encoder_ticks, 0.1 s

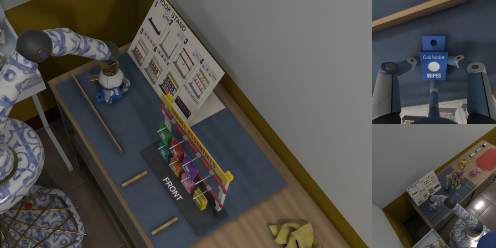R joints -17 48 -6 93 8 40 -39, 552 107 30, -1 0 -100, 70 71 -1, 57, tips 0 -37 147, 32 19 147, -31 17 146. Torso joints 586. Base. Camera 151 -872 1674, 30 38 -87, 84 -54 5
1858,2589,1976,3107,2133,2508,1607,57,0,-37,147,32,19,147,-31,17,146,586,0,0,2048

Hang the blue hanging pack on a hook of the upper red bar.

1863,2578,1978,3112,2133,2514,1602,42,0,-32,146,26,15,145,-26,16,145,586,0,0,2048
